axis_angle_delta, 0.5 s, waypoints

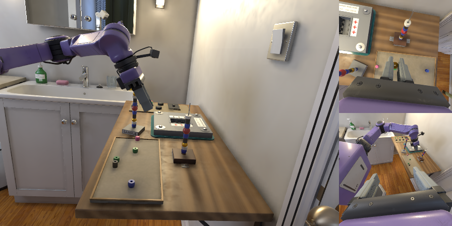R 365 -84 1278, -6 86 -50, 95 21 25, 94. L 562 440 1026, 46 17 -87, 34 -94 0, 16. Camera 820 -151 1216, -29 91 -31, 94 33 9

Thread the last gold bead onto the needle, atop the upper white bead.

right position: 0.0 0.0 0.0
left position: 11.8 2.4 5.1; rotation: 0.39 -0.13 -0.91 1.2; gripper: 1.1
